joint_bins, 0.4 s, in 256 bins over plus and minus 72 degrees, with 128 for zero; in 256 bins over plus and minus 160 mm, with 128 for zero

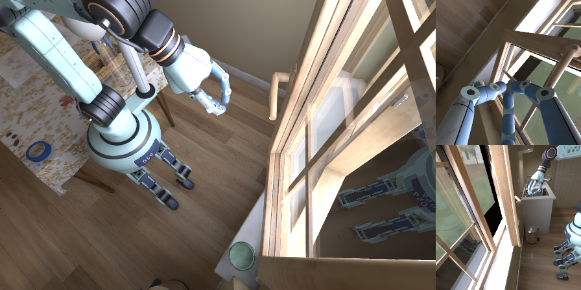R joints -10 -13 95 10 63 -8, 425 110 1330, 43 25 -87, 85 19 48, 10, tips 0 -12 146, 11 7 146, -11 7 146. Torso joints 282. Camera 616 -125 1706, -31 35 -88, 81 58 -6

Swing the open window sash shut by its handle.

124 127 132 125 114 119 18 128 128 128 128 128 128 128 128 128 128
